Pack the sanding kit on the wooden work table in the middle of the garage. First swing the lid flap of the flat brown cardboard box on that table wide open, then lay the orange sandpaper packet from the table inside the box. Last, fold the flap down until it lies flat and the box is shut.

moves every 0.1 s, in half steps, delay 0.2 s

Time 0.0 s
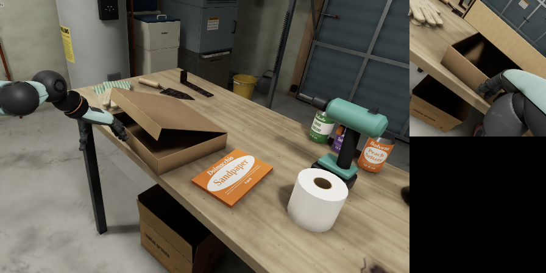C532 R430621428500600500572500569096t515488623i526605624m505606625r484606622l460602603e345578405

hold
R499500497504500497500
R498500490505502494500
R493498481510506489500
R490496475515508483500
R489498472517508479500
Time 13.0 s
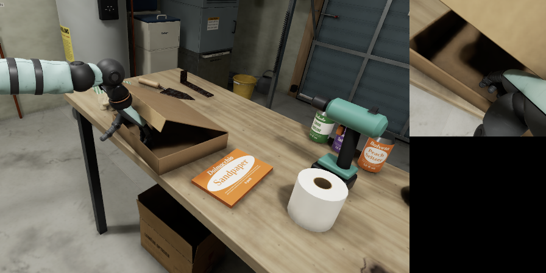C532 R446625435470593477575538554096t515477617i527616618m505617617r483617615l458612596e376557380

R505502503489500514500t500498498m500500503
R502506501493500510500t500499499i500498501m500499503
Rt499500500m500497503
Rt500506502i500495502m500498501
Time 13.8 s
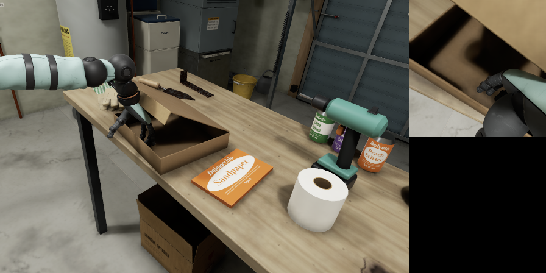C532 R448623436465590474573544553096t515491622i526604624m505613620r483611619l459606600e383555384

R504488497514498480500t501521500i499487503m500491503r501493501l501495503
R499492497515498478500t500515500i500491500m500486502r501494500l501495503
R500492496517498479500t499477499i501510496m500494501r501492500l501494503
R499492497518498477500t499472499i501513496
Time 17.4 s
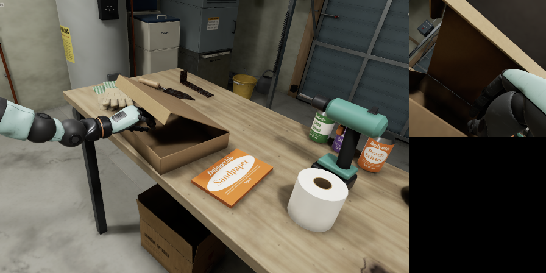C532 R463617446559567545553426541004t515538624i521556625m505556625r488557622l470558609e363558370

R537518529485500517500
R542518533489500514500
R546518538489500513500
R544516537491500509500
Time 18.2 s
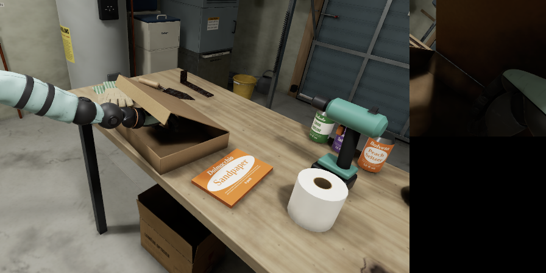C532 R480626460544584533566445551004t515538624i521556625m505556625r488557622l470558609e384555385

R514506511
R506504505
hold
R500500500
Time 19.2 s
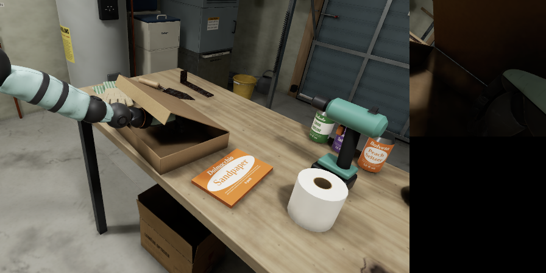C532 R483628463543584533567446551004t515538624i521556625m505556625r488557622l470558609e390553389

R505512504t500491501i500503500m500503500r500503500l499503500
R505508504t499488502i500502500m500502500r500502500
R505508504t499484503i500504500m500504500r500504500l499503500
R505508503t499482503
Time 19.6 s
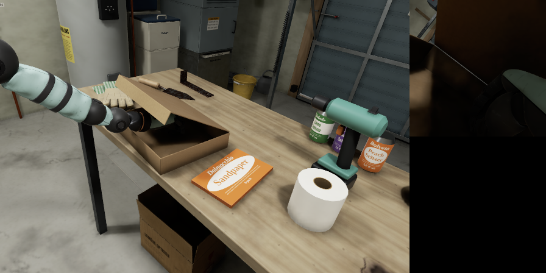C532 R484629464547581534566442548003t516541622i522559625m505559625r488560622l469561609e393552392

R504508502t499479504i500504500m500504500r500503500l499503500
R504510502t499479504r500502500
R504512502t499476503i500504500m500504500r500504500l499504500
R504512502t498475503
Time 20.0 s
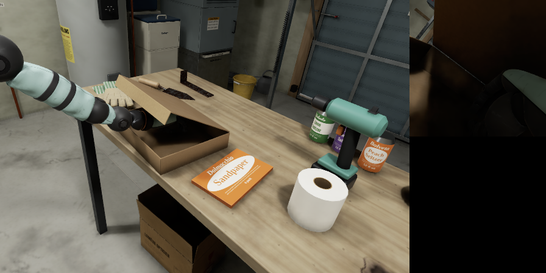C532 R485629465547581534566442548012t516536622i522563625m505563625r488563622l468564609e394551393

R502510501t498473503i500503500m500504500r500504500l499504500
R500512500t498473503i500502500l500502500
R503512499t498471502i500504500m500504500r500504500l499504500
R501512498t498471501l500502500
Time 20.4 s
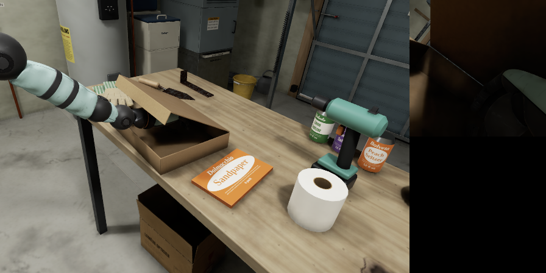C532 R487627466547581534566442548022t516530623i522567625m505567625r487568622l467568609e395550394

R501514498t498470500i500504500m500504500r500504500l499504500
R499514497l500502500
R501514498t498471499i500504500m500504500r500504500l499504500
R499514497t498472498i500505500m500505500r500504500l499505500
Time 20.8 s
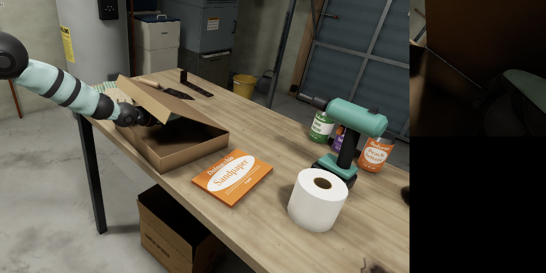C532 R488626468547581534566442548037t516520624i523572625m505573625r487573622l467573610e396550395

R499514497t498470497i501507500m500509500r499507500l498507500
R499516497t498470496i501507500m500511500r499507500l499507500
R499516497t498468495i501508500m500514499r499508500l498508500
R497518496t499466493i501512500m500520498r499514500l498510499
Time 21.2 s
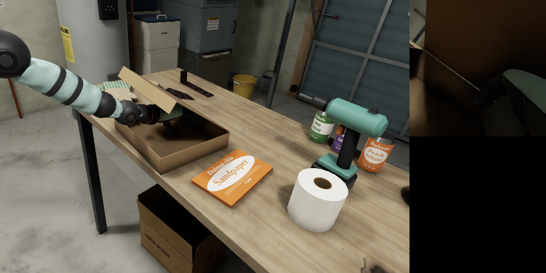C532 R490625469547581534566442548050t515512624i523577625m505577625r486578622l465578610e397549395

R498518495t499460489i502517500m500526497r498518500l497512497
R496520494t500462488i501514500m500524497l498510496
R493522492t500464486i501509500m500521496r499510499l498509496
R491524491t500463484i501507499m500517497r499506500l498507497
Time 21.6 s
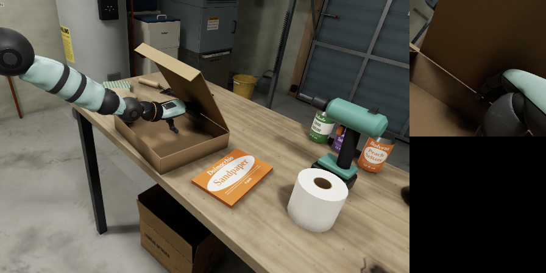C532 R492622470547581534566442548085t515499625i525596626m505601624r485597622l462593607e399548397

R491522491t500464483i501507497m500516495r499507499l498507496
R492522494t500466482i501507497r499506498l499505497
R494522495i501505497m500515494r499505497l499505497
R495520496t500474483i501507496m500514494r500504498l499505497
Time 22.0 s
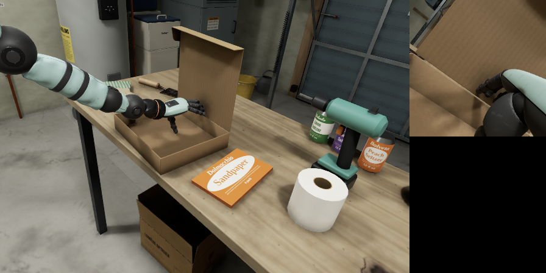C532 R494621471547582533567443548096t516485622i526605624m505612623r484607621l461600604e400548397

R495518496t500481488m500506497r500502499l499506496
R497516496t500480485i501509495m500506496r499506496l498510493
R499516497t499479483i501512492m500507493r499508494
R500516500t499480483i502514491m500508492r499508495l498509492
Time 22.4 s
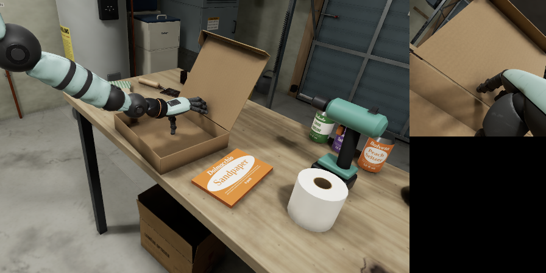C532 R495621472546582533567443548096t516472615i526608623m505624618r483611619l460603603e402547399

R500516500t499483486i501508493m500502496r499505497l499504496
R500514500t499484486i501508492m500497500r499506496l499504496
R499514497501500498500t499483483i501510490m500498500r499508493l498508492
Rt499482481i502514486m500503496r499508493l497512488
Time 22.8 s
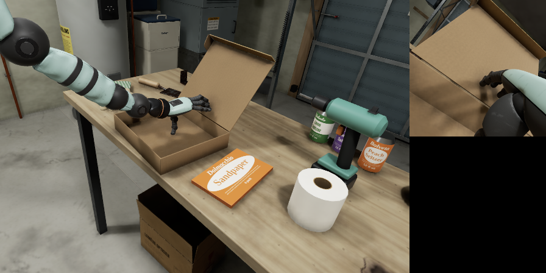C532 R497622474546582533567443548096t516465610i528620615m505631610r482620613l458612596e406544402

Ri501508493m500506495r499508493
Ri500502499m500506495l499506493
Rm500502498l499503496
Rr500501499
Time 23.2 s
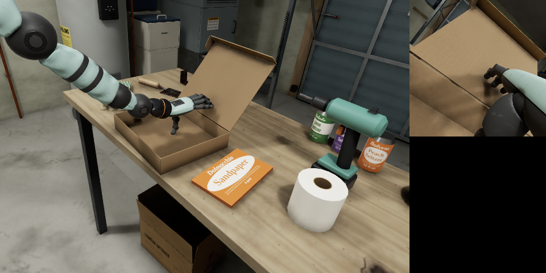C532 R498622474547582533566443548096t516462606i529633602m505632607r481630605l456622586e409541404

R498502499500500500500t499486487m500499501l500500501
R492494494501500498500t499498499i500499501
R483484485t499504503i500498502m500498501
R476474480t499500500i500500501
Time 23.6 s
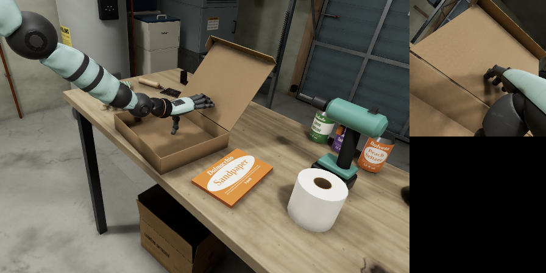C532 R498622475545583532567444548096t516462606i529632605m505633605r481633602l455624583e407543403

R480456481
R477448478t500499499
R478444472501504498500
R489436459501514503500m500501500
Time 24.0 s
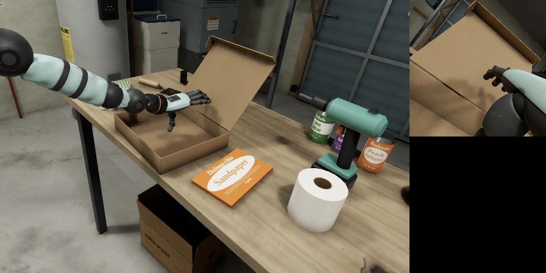C532 R493615470546582533567443548096t515463607i529632606m505632606r481633602l455624583e393552392

R502436445499524506500
R520452441498532508500
R530470443497536510500
R534476448496536509500
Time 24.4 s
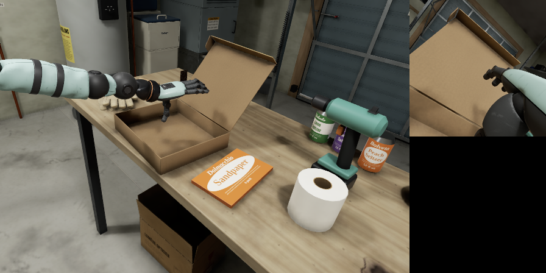C532 R492603462548583528572445541096t515462607i529632606m505633606r481633602l455624583e384555386

R536480449496536509500
R537482447498536513500
R537484447500534513500
R536484449500534513500
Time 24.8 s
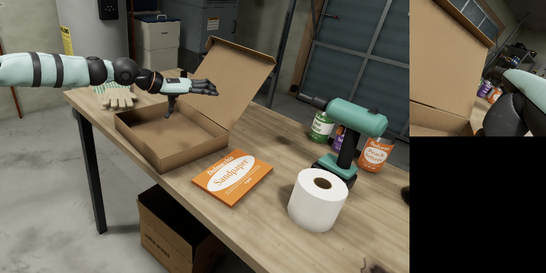C532 R498597449547587514585451520096t515462607i529632606m505633606r481633602l455624583e385554388

R536484449499534515500
R536486449500534518500
R536486449500534518500
R535486450503532517500
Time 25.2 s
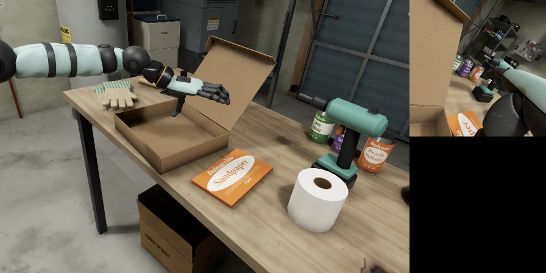C532 R506594437539592503592461497096t515462607i529632606m505633606r481633602l455624583e392552393

R535488450505532518500
R536490449504532520500
R535488450504532520500
R534488448504532520500
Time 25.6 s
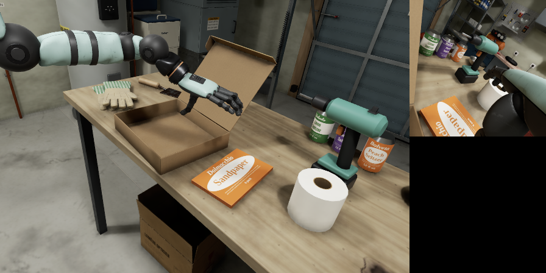C532 R513591425526597498593475472096t515462607i529632606m505633606r481633602l455624583e404546399

R535490450505530518500
R534490452505528518500
R528492456505526518500
R522494468503520512500
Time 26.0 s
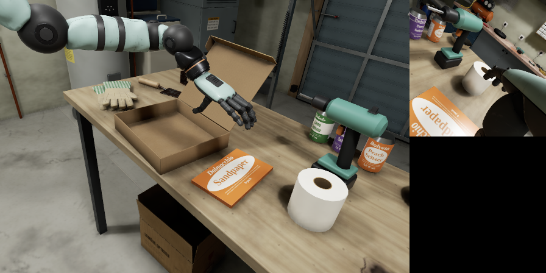C532 R520589414511599498586489450096t515462607i529632606m505633606r481633602l455624583e419535404

R514496480503512508500
R505498489
R502500496500502500500
hold
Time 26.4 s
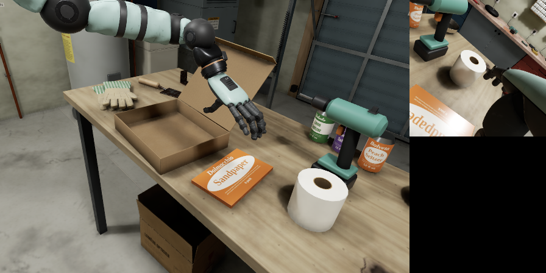C532 R525587406500600500577500437096t515462607i529632606m505633606r481633602l455624583e430524405

hold
B502500500
B510498500
B521496500
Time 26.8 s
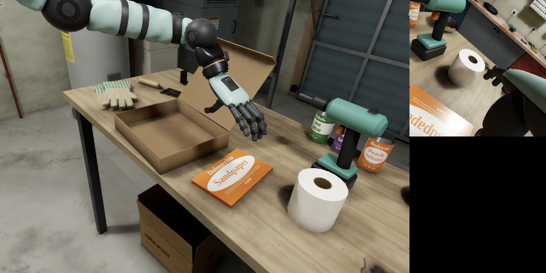C532 R525587406501600500577500436096t515462607i529632606m505633606r481633602l455624583e431524405

B527495500
B521497501
hold
hold
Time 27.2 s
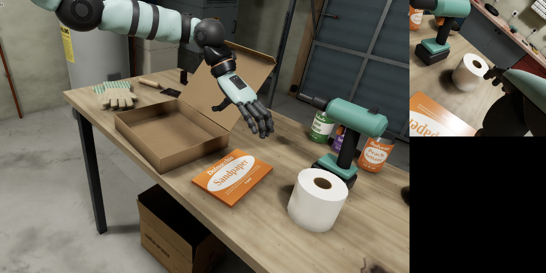C532 R533587411501600500577499436096t515462607i529632606m505633606r481633602l455624583e438524410

hold
hold
hold
hold
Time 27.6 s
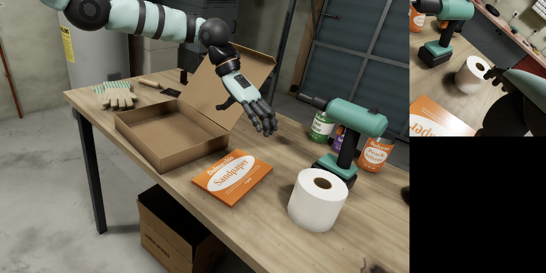C532 R533587412501600500577499436096t515462607i529632606m505633606r481633602l455624583e438524410

hold
R500506500
R500516500e500516500
R500528500e500532500
R500538500e500540500
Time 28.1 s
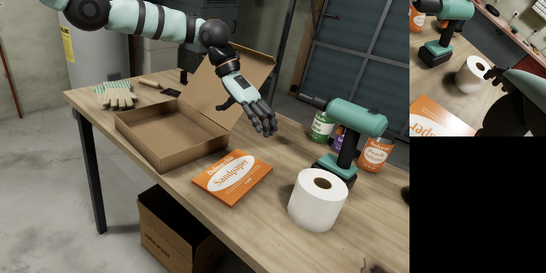C532 R533589412501600500577499436096t515462607i529632606m505633606r481633602l455624583e438526410

R500546500e500542500
R500550500e500542500
R500548500e500542500
R500542500e500542500
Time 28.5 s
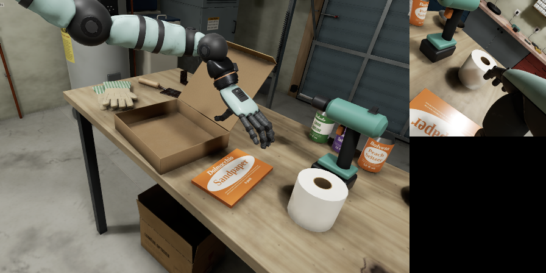C532 R533598412501600500577500436096t515462607i529632606m505633606r481633602l455624583e438532410

R500540500e500542500
R500540500e500542500
R500540500e500542500
R500540500e500542500
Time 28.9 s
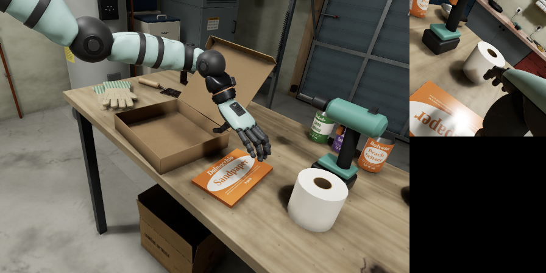C532 R533608412501600500577499436096t515462607i529632606m505633606r481633602l455624583e438542410

R500544500e500542500
R500544500e500542500
R500542500e500542500
R500540500e500542500
